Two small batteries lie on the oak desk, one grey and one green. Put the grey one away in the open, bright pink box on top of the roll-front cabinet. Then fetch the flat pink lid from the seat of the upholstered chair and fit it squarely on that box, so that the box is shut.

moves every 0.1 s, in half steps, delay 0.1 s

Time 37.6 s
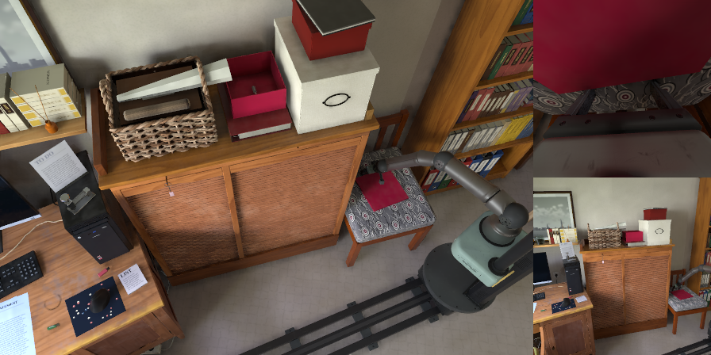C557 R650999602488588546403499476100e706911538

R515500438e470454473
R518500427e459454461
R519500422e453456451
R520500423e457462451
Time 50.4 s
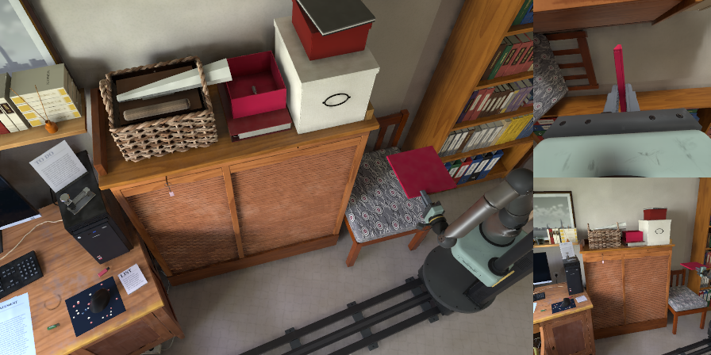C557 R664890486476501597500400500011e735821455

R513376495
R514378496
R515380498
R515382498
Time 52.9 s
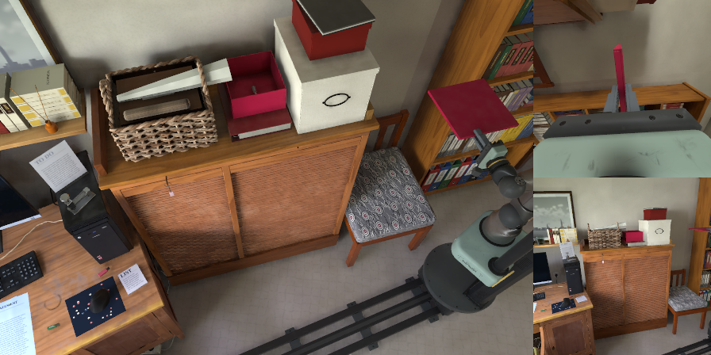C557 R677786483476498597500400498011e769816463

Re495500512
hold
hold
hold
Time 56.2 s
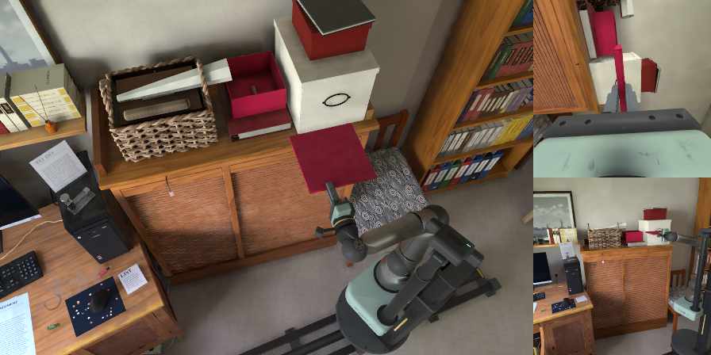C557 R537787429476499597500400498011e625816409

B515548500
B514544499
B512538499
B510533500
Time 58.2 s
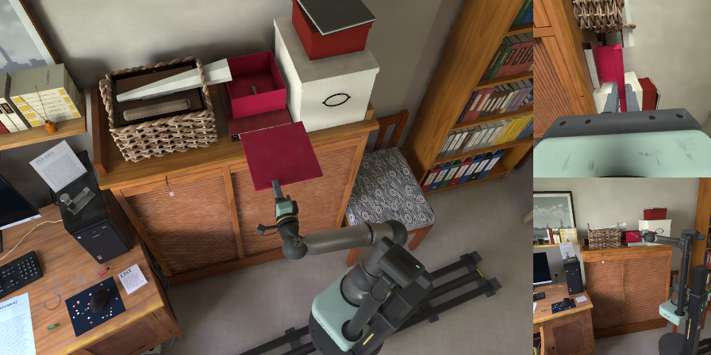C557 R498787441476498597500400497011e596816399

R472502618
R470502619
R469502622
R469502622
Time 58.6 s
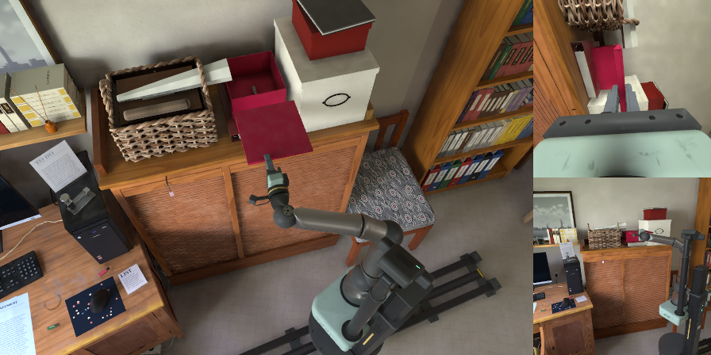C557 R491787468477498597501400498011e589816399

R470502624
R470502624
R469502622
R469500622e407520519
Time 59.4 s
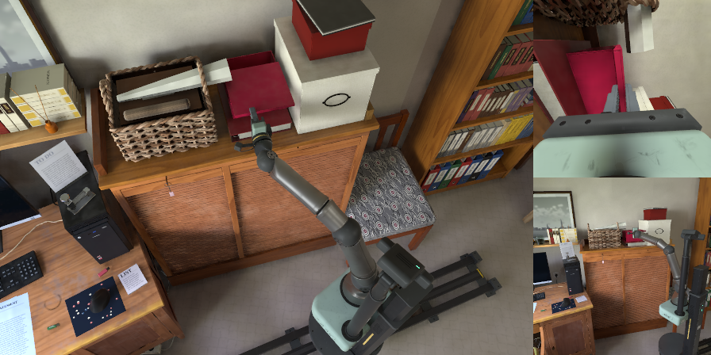C557 R478789523476498597501400498011e554825410

R486500555e463526544
R490500538
R490502531
R493500520
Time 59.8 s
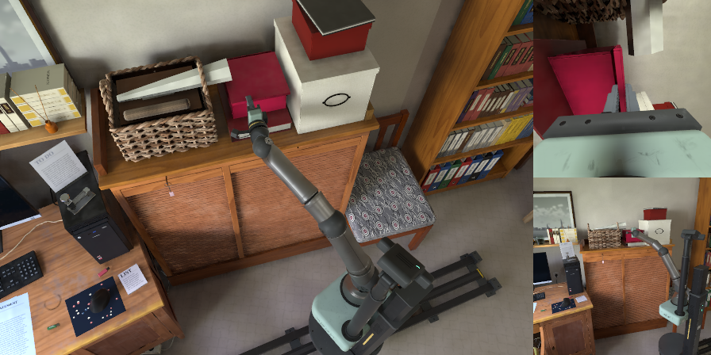C557 R476789532476497597501400498011e548830419

R498500513
R499500505
hold
hold
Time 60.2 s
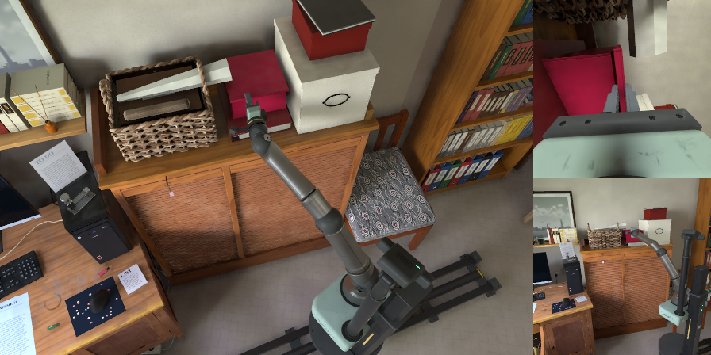C557 R475789535476497597501400497011e547831421

hold
R502500499503498501500
R503502498
R503506498
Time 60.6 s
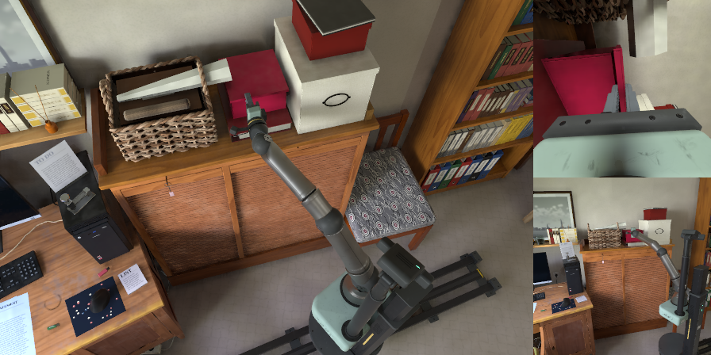C557 R476789534475496597501400496011e548830420

R500512500502500499500
R498510501504500500500
R500510500
R500508500503500501500
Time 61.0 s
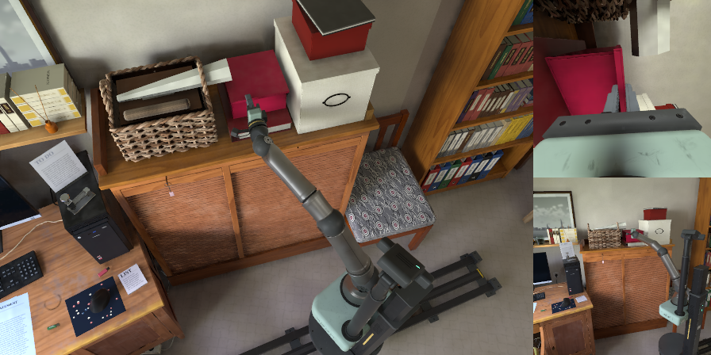C557 R476792535475495597501400495011e548829417

R500504500
hold
hold
hold
R500500500500500500515
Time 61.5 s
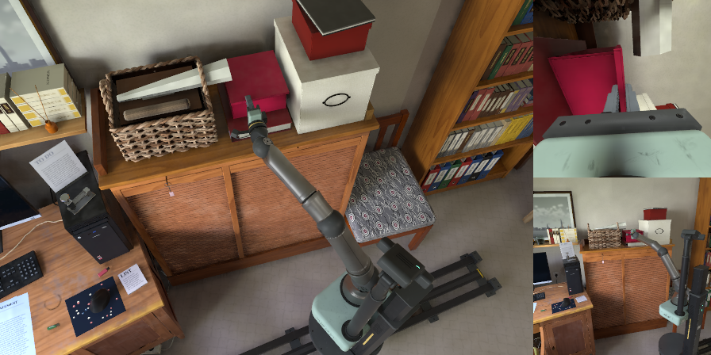C557 R476792535475494597501400494011e548829417

hold
hold
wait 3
R501502495
R504502486495500499500
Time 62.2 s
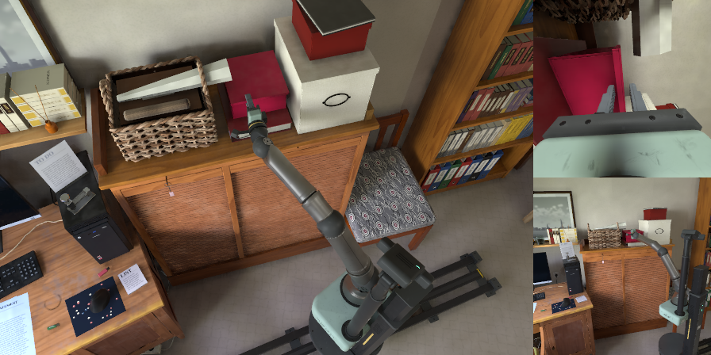C557 R476793535475494597501400494026e549829416

R506500478492500498500
R508498474493502500500
R506490478495502499500
R504476491
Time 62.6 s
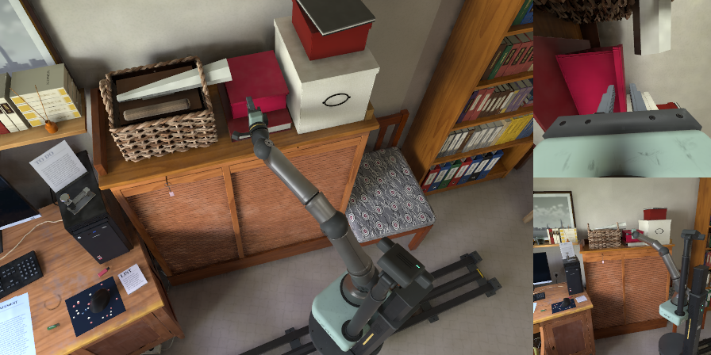C557 R477792529476498597500400499026e551827414

R500478504
R496488509
R495496515
R496498516
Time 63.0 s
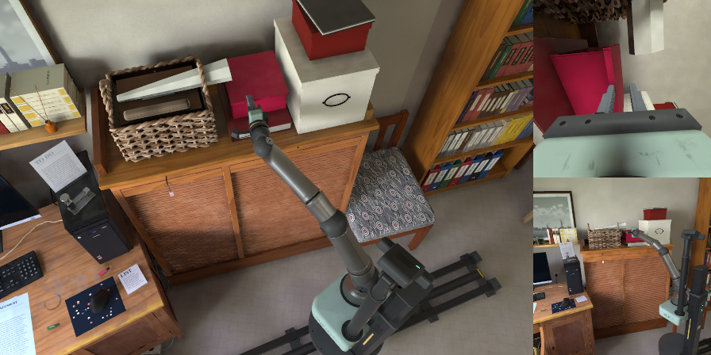C557 R477788530476499597500400499026e550829418

R496500516
R496500516
R497500515
R497500511
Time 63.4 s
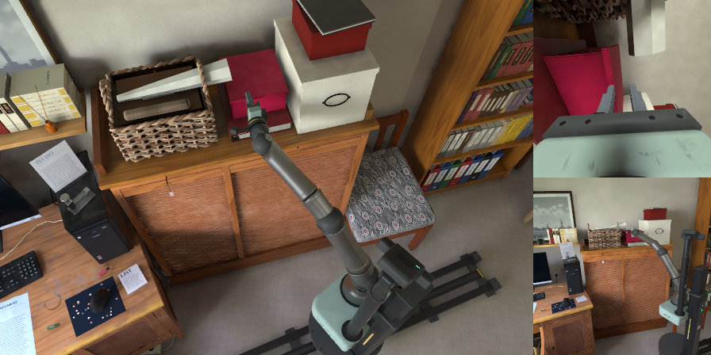C557 R476788534476499597500400499026e547831422

R499500505
hold
hold
R503500485500500500540
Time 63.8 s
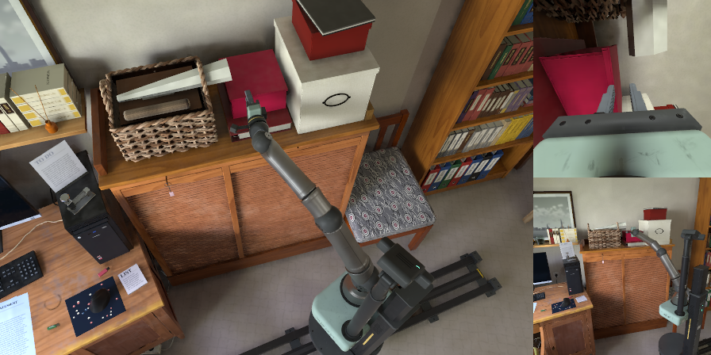C557 R476788535476499597500400499026e547831423

R509496464500500500540
R517490434500500500540
R523492412500500500518
R525492400e563462426
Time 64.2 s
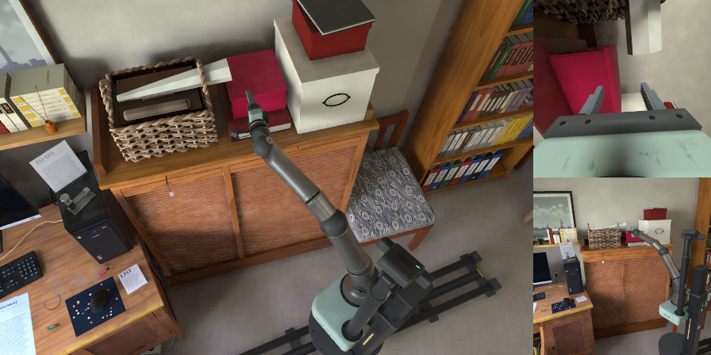C557 R479787522476499597500400499080e556824411

R527492399
R526492402
R525490409
R517494430
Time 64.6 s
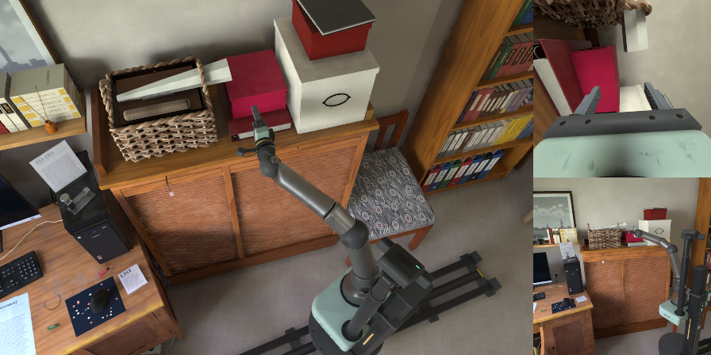C557 R484785502476499597500400499080e571818400

R511498455
R504498479
hold
hold
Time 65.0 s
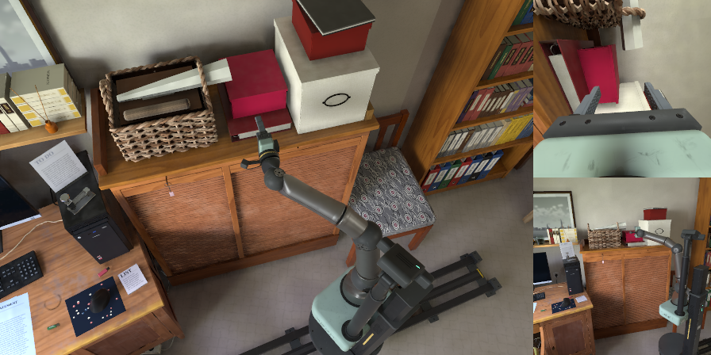C557 R486785494476499597500400499080e576818399

R500500500
hold
hold
hold
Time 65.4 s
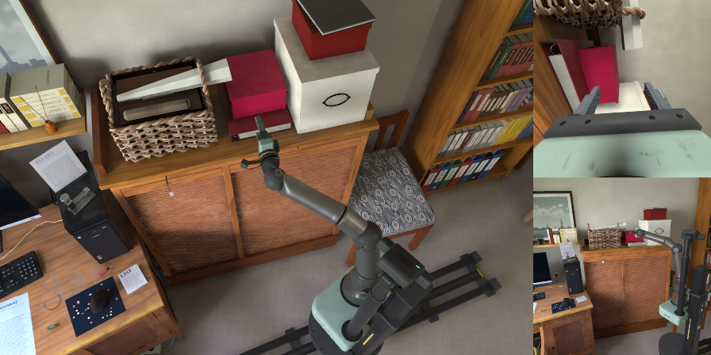C557 R486785494476499597500400499080e576818399

hold
hold
hold
hold
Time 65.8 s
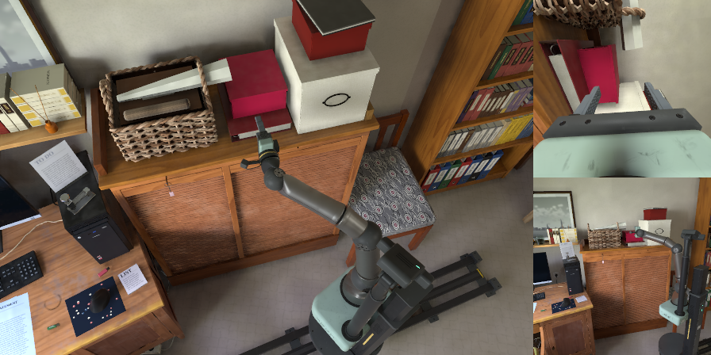C557 R486785494476499597500400499080e576818399

done
